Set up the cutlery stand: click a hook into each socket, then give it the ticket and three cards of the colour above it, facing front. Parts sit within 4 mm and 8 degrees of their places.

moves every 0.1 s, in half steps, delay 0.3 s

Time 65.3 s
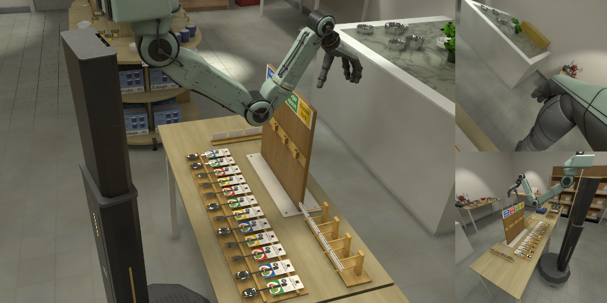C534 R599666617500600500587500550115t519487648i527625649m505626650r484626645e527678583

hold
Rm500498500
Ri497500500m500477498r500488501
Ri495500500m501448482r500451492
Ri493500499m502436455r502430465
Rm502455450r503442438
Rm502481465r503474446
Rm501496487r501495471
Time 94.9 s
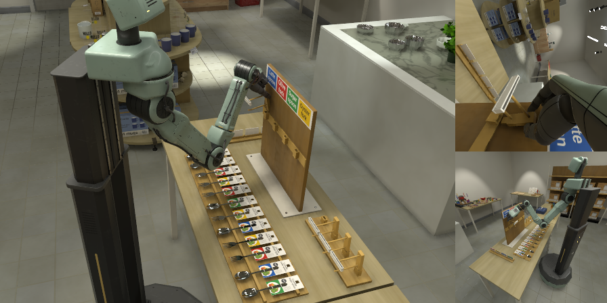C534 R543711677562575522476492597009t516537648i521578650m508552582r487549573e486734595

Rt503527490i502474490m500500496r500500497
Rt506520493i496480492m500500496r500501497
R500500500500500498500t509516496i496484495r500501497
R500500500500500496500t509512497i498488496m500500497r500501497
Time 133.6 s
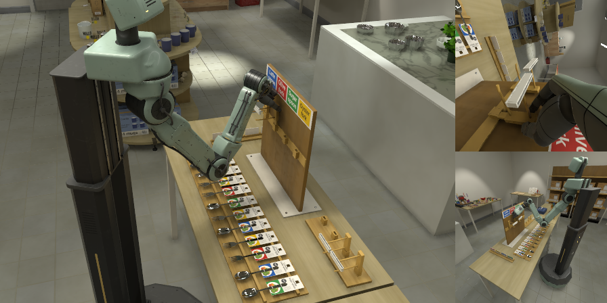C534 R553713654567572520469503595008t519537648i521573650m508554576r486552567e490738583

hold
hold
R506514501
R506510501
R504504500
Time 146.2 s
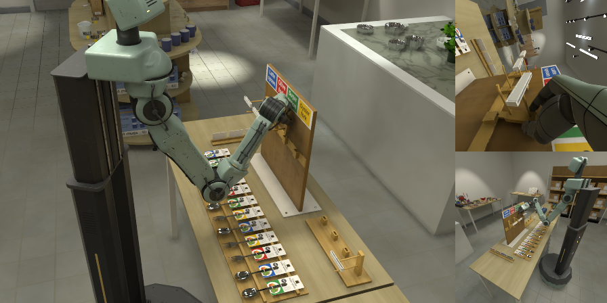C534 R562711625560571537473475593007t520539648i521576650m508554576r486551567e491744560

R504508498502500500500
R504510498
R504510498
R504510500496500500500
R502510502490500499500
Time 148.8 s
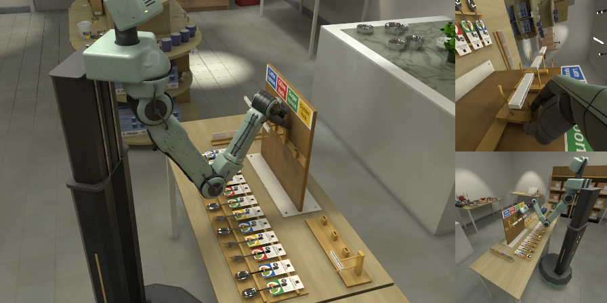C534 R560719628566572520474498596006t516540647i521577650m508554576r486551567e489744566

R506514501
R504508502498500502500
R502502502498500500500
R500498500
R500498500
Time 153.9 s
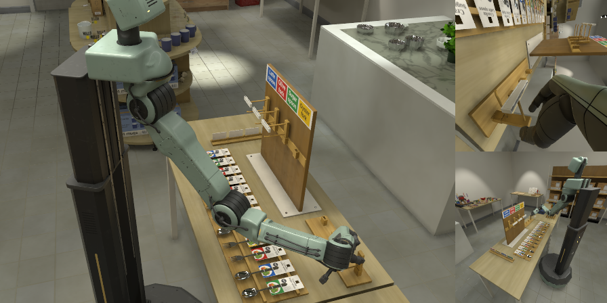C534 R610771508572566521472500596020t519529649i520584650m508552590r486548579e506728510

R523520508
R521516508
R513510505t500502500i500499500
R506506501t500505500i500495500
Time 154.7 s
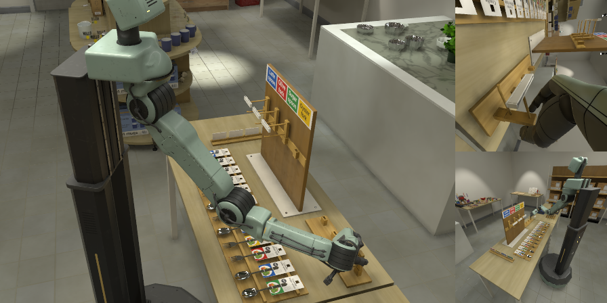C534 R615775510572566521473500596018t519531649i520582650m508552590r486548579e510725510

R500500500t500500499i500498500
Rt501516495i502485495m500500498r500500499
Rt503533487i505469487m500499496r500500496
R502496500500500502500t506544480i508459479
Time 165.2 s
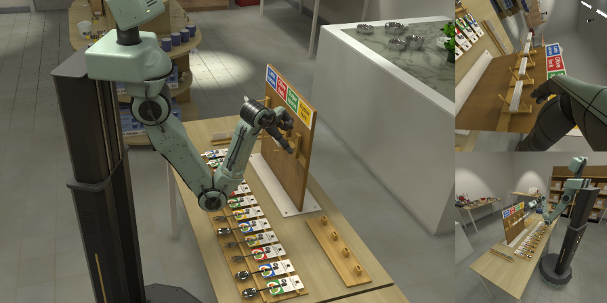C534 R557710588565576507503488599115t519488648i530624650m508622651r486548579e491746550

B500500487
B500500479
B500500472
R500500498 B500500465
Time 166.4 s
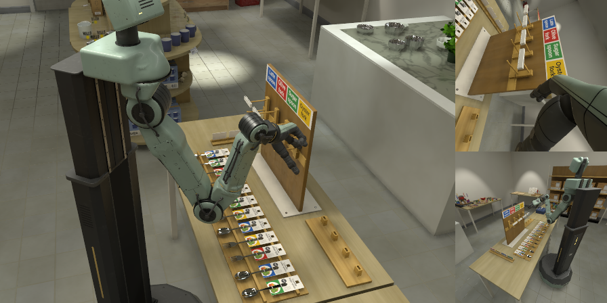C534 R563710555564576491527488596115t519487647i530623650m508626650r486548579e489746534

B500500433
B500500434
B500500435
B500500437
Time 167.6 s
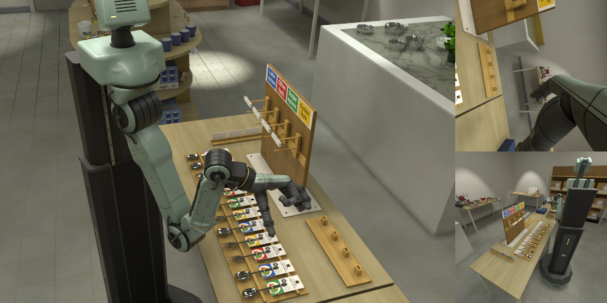C534 R545710480550576458574488566115t519487647i530623650m508626650r486548579e471746502

B500500485
R502500502 B500500492
B498500498
B494500501
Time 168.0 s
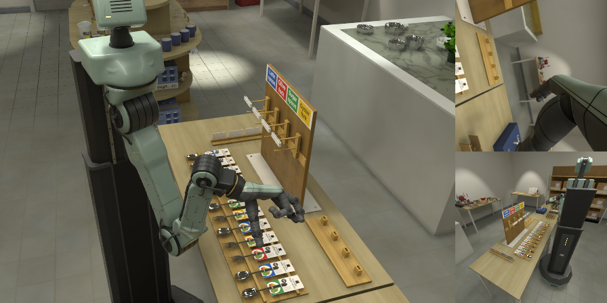C534 R538710470545576454580488559115t519487647i530623650m508626650r486548579e467746499

B488500501
B481500500
B475500500
B470500500
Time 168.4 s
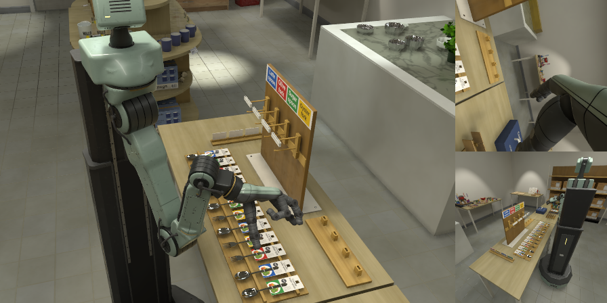C534 R536710469545576453581488558115t519487647i530623650m508626650r486548579e465746499

B464500500
B459500500
B455500500
B450500500
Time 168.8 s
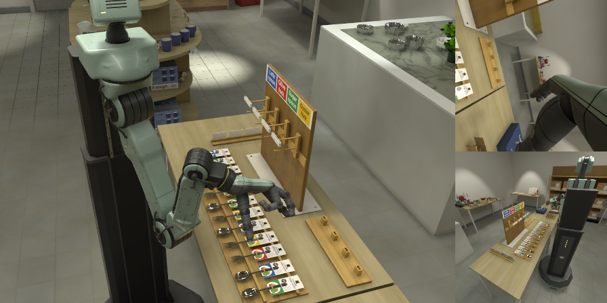C534 R531710478545576453581488558115t519487647i530623650m508626650r486548579e461746508

B446500500
B443500500
B441500499
B439500499
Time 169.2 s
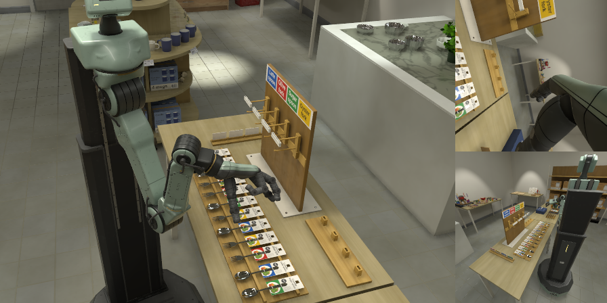C534 R522710496545576453581488558115t519487647i530623650m508626650r486548579e451746526

B437500499
B436500500
B436500500
B437500500
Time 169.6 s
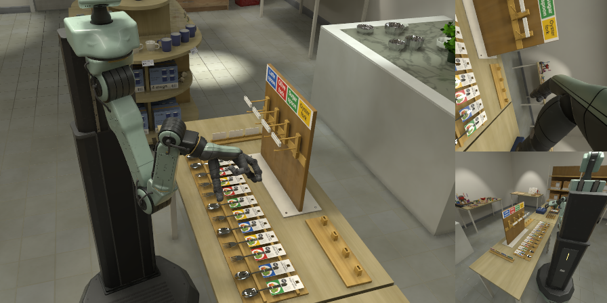C534 R510710519545576453581488558115t519487647i530623650m508626650r486548579e439746549

B437500500
B439500500
B441500499
B443500499
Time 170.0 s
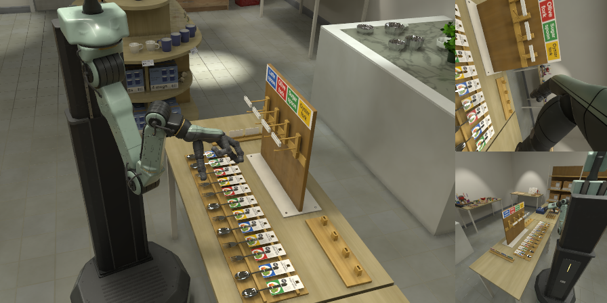C534 R497710544545576453581488557115t519487647i530623650m508626650r486548579e426746574

B447500500
B451500500
B455500500
B459500500
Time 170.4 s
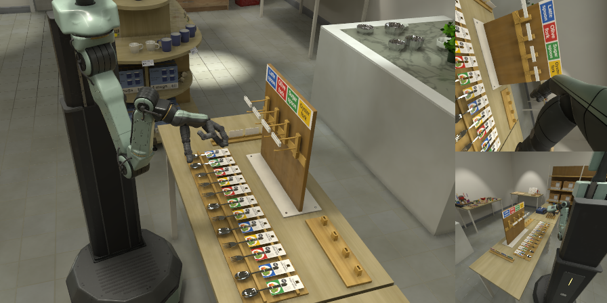C534 R484710568545576453581488557115t519487647i530623650m508626650r486548579e414746598

B465500500
B470500499
B475500499
B481500500
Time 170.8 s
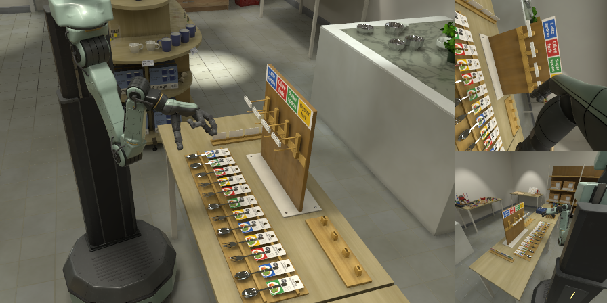C534 R475710586545576453581488557115t519487647i530623650m508626650r486548579e404746616

B488500500
B494500500
hold
hold
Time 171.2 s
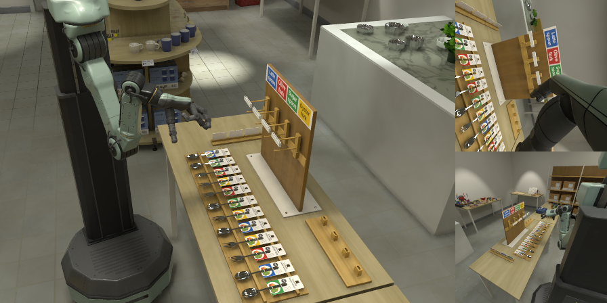C534 R469710596544576452581488557115t519487647i530623650m508626650r486548579e399746626

hold
hold
hold
R500502500
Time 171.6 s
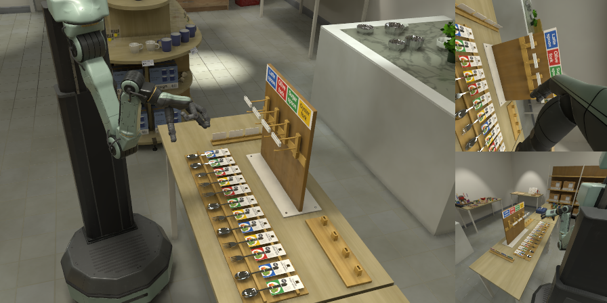C534 R469710597544576453581488557115t519487647i530623650m508626650r486548579e398746627

R500512500e500512500
R500528500e500528500
R500540500e498540502
R500550500e493546509
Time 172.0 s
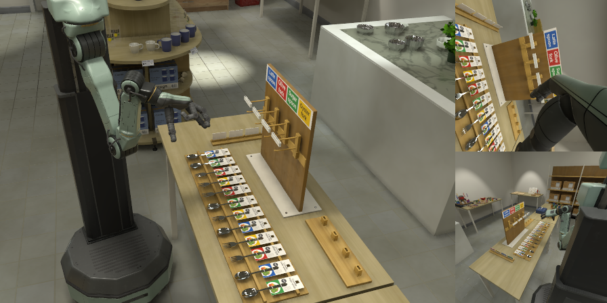C534 R469710597544576453581488557115t519487647i530623650m508626650r486548579e398746627

R500546500e494544505
R500542500e498542502
R500538500e502540498
R500540500e500540500
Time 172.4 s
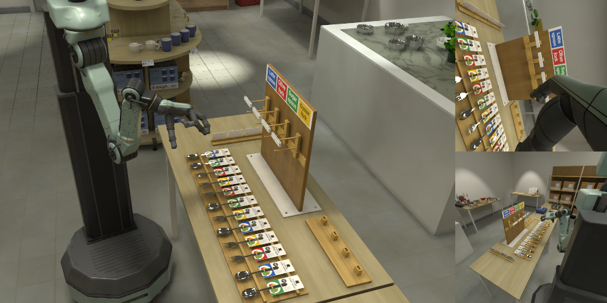C534 R469719597544576453581488557115t519487647i530623650m508626650r486548579e397754628

R500538500e500538500
R500538500e500538500
R500534500e506536495
R500522500e511528489
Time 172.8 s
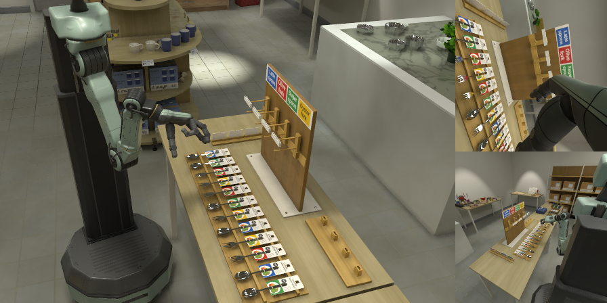C534 R469728597544576453581488557115t519487647i530623650m508626650r486548579e397763629

hold
hold
hold
hold
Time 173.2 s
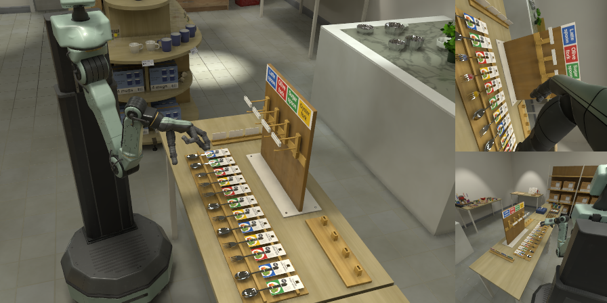C534 R469735597544576453581488557115t519487647i530623650m508626650r486548579e398771628

hold
hold
hold
hold
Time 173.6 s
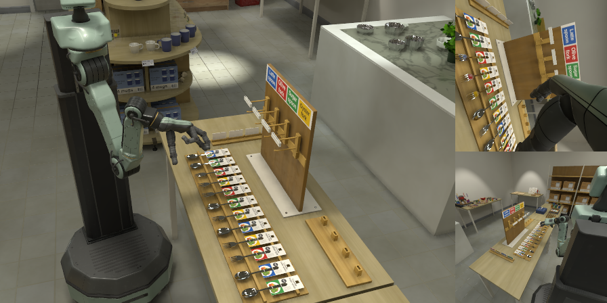C534 R469735597544576453581488557115t519487647i530623650m508626650r486548579e398771627

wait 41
R505506510504504498500t500508501i500497500m500497500
R514516523508508495500t500512501i500493500m500493500
R528528542515514493500t500513501i501492500m500490500
R537538557521518488500t500511500i501493499m500489500
R542546564525522486500t500511500i500493499m500490500
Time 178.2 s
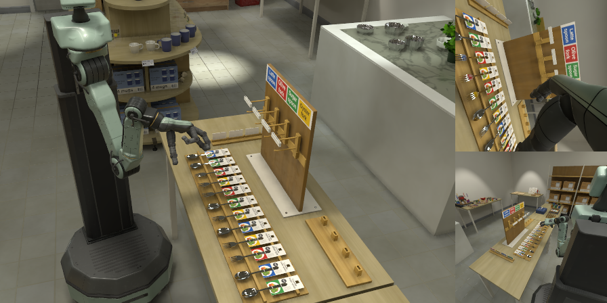C534 R469735598544576453582487556115t519489648i530622650m508625650r486548579e398771628

R543548568527524485500t500511500i500492499m500490500
R545548570527524485500t500511500i500490500m500489500
R545548570527522485500t500511500i500490500m500489500
R545550570527522485500t500510500i500489500m500489500
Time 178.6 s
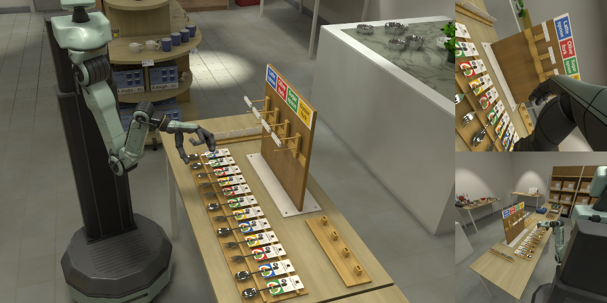C534 R477743609544580459587474542087t520505649i531611650m508612650r486548579e392777642

R545550568527524483500t500509500i500489500m500489500
R543550570527524483500t500508500i500489500m500489500
R541546571527522485500t500508500i500490500m500489500
R535540571527524487500t500509500i500490500m500489500
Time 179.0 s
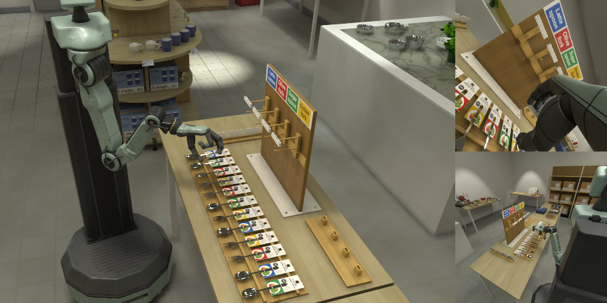C534 R487754625545583468589459518060t519519649i531598650m508598650r486548579e380780655

R525534574527524489500t500509500i500489500m500489500
R513522575527524491500t500510500i500489500m500489500
R503512576528524493500t500503500i500495500m500495500
R497506577528524495500t500503500i500496500m500497500
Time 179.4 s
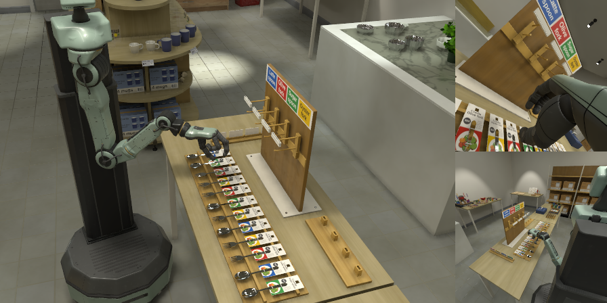C534 R495764641548585476586449492036t519529649i531584650m508584650r486548579e372781660

R495506577530526497500t500502499i500497499m500498499
R495506577530526497500t501514496i499492498m500492497r500500498
R493506579528524497500t500502500i499500500m500499500r500500501
R493506579528524499500t500506498i499497499m500497499r500500499
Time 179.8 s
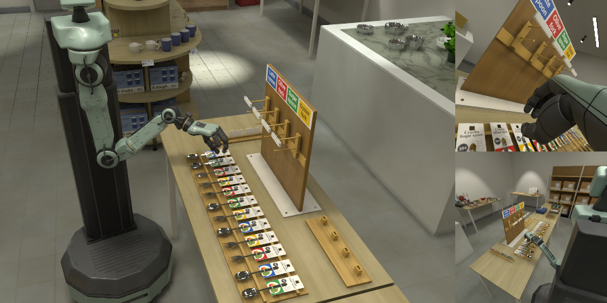C534 R497768658548586485579449466020t519536649i531575650m508575650r486548579e372781661

R493506577530524499500t499495502i501504501m500504501r500500501
R495506577530524499500
R495506577530524499500m500503501
R493506577530524499500
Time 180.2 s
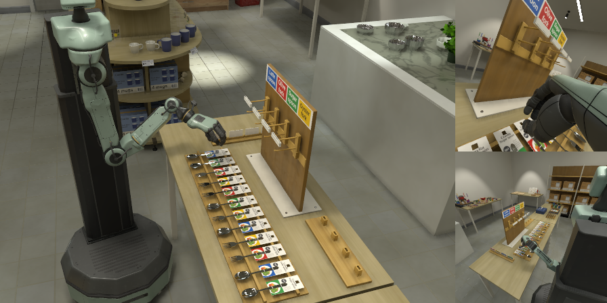C534 R495769676548587494569458441009t520543647i530571649m508571649r486548579e378781665

R493506577528524499500
R493506577528526497500
R493506577528526497500
R493508577530524499500
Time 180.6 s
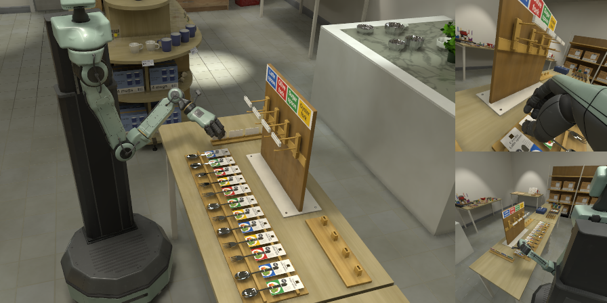C534 R493771693550587505555473421015t519540649i531573650m508573650r486548580e386779673

R497510573528522499500
R507520556520516500500
R515530535512508501500
R512520517
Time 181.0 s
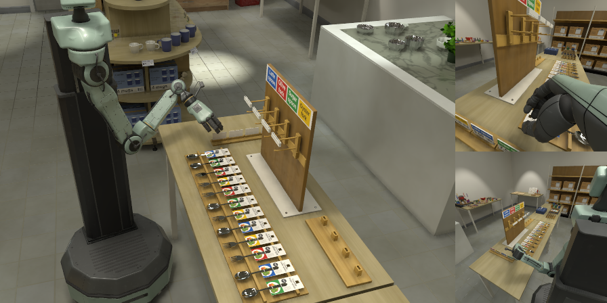C534 R492772711553584513537491408015t519540649i531573650m508573650r486548580e392776682

R504506504502500500500
hold
hold
R500510500
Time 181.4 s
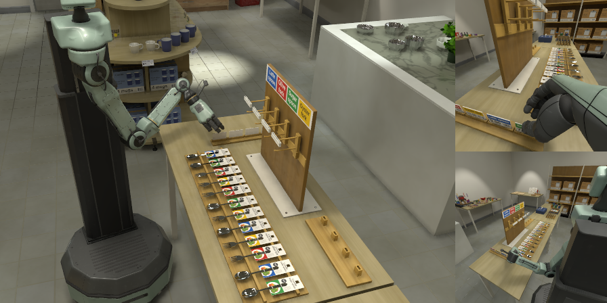C534 R494777720555582517529500404015t519540649i531573650m508573650r486548580e395774687

R500524500
R500538498
R498548498
R498538500
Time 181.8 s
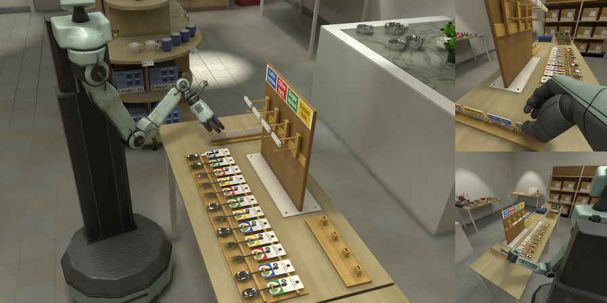C534 R494778720555582517529501404015t519540649i531573650m508573650r486548580e395774687

R500522500t500502500i500498500m500499500
R500512500t500506500i500495500m500495500
hold
Rt500505500i500495500m500495500
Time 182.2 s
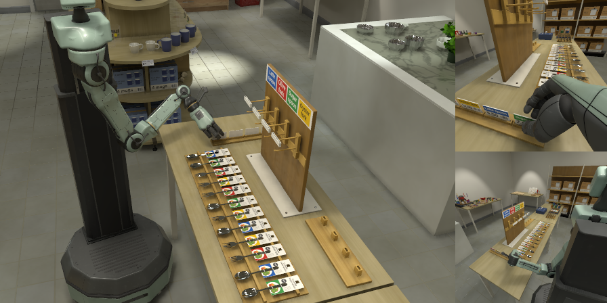C534 R494786720555582517529500404015t519540649i531573650m508573650r486548580e392775684

Rt500504500i500495500m500495500
Rt500504500i500495500m500495500
Rt500504500i500495500m500495500
R500494500496500500500t501506498i499497499m500498499r500500499
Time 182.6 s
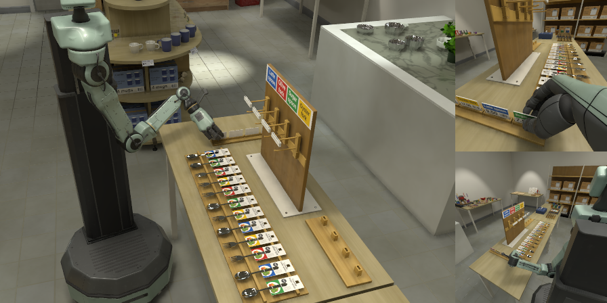C534 R494788720555582517529500404004t519545649i531568650m508568650r486548580e392776684

R500486500492502499500t502514494i498495497m499496496r500500497
R500464502492504497500t502520492i497492496m499493495r500500496
R500442500492502497500t502518493
R503424488494496499500m499492497r500500497
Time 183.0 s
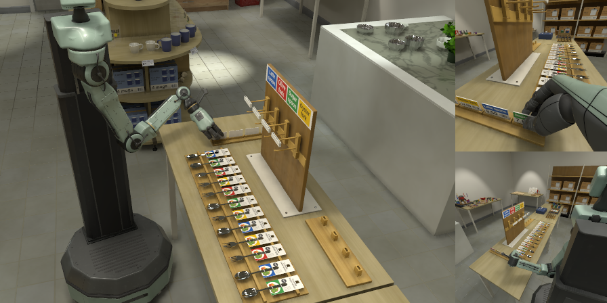C534 R494788720555582516529499404000t519547649i531564651m508565650r486548579e392776684

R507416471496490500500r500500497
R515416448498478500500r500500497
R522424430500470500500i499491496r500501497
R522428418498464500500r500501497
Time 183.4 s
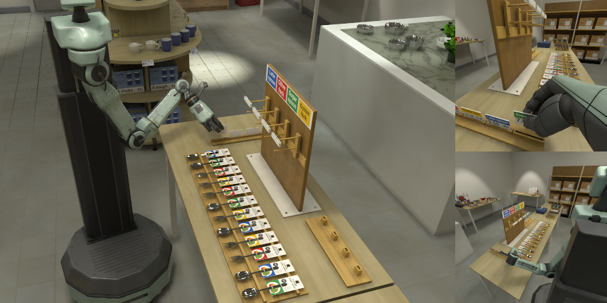C534 R494776719556582511529493405000t519549648i530565650m508565649r486548575e395774687

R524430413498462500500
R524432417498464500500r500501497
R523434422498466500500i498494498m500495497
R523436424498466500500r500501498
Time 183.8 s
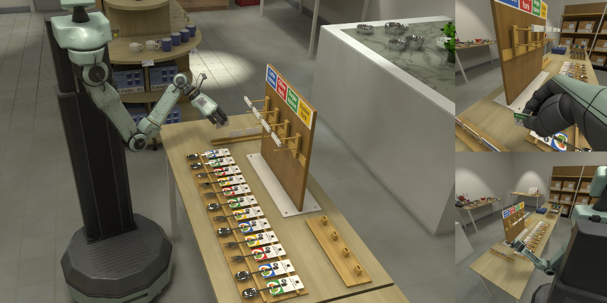C534 R498758705552583522549493413000t519551647i531563649m507564649r486549571e398774682

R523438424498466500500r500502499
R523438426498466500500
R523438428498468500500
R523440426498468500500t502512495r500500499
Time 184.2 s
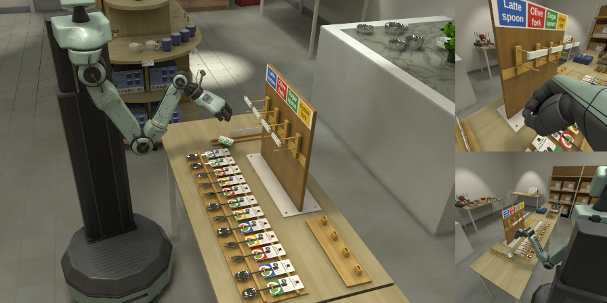C534 R503744688543583535571492430000t519553647i530563649m507562648r486550568e408772673

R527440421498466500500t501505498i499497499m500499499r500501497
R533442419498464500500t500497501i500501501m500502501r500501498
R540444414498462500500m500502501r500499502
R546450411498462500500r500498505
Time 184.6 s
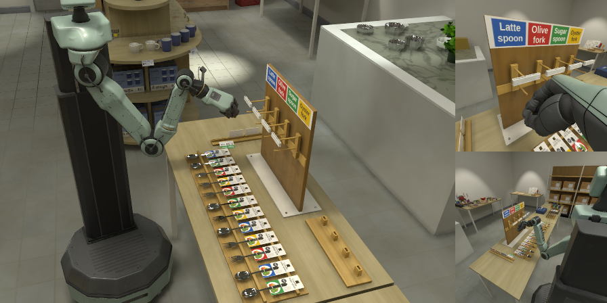C534 R508730672533584543586492450000t519553647i530563649m508562648r486552567e424764659

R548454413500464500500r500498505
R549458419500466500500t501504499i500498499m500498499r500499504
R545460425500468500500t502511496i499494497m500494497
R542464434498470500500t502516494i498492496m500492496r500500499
